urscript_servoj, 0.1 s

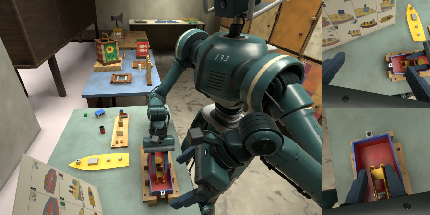R joints 35 3 -59 102 -144 87 -3, 371 123 890, 14 45 -88, 96 -29 0, 33. L joints 5 60 16 133 -102 87 1, 400 295 1071, 51 -35 -78, -57 -82 0, 110. Torso joints 438. Base. Camera 556 514 1441, -36 -76 -54, -91 41 2
servoj([0.6037, 0.0558, -1.0379, 1.7822, -2.5130, 1.5098, -0.0549]) # right
rq_move(179) # right
servoj([0.0951, 1.0410, 0.2709, 2.3147, -1.7787, 1.5164, 0.0241]) # left
rq_move(0) # left
set_torso([0.438])
set_base([0.000, 0.000, 0.0000])

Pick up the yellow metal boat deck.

servoj([0.6006, 0.0755, -1.0276, 1.8078, -2.5089, 1.5198, -0.0455]) # right
servoj([0.1336, 1.0498, 0.2219, 2.3324, -1.7919, 1.5114, 0.0682]) # left
